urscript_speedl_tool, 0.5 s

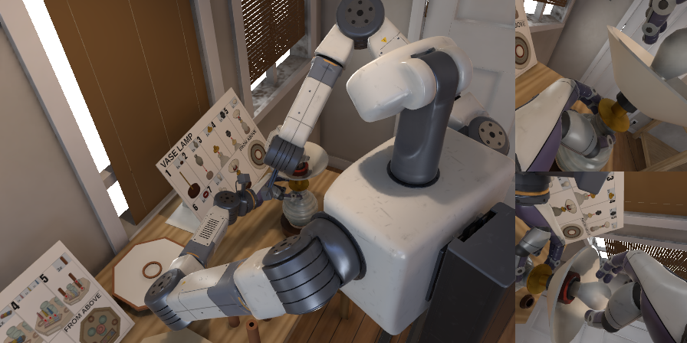R 31 766 903, 57 64 52, -69 3 72, 53, tips 15 13 124, 24 80 125, 6 81 125, -10 40 61, -22 39 56. L 33 909 907, 95 31 -3, -3 0 -100, 36, tips 15 -20 124, 24 -69 126, 6 -73 126, -10 -43 56, -22 -42 51. Base. Camera 1066, -6 67 74, 100 9 0

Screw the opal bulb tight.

speedl(in_tool([-0.002, -0.005, 0.002, -0.53, 0.16, -0.49]), a=5) # right
rq_move(115) # right
set_thumb([0.000, 0.000, 0.000]) # right
set_index([0.000, 0.000, 0.000]) # right
set_middle([0.000, 0.000, 0.000]) # right
set_ring([0.000, -0.001, 0.006]) # right
set_little([0.000, 0.000, 0.000]) # right
speedl(in_tool([0.000, 0.000, 0.000, 0.00, 0.00, 0.00]), a=5) # left
rq_move(200) # left
set_thumb([0.000, 0.000, 0.000]) # left
set_index([0.000, 0.000, 0.000]) # left
set_middle([0.000, 0.000, 0.000]) # left
set_ring([0.000, 0.000, 0.000]) # left
set_little([0.000, 0.000, 0.000]) # left
set_base([0.000, 0.000, 0.000])
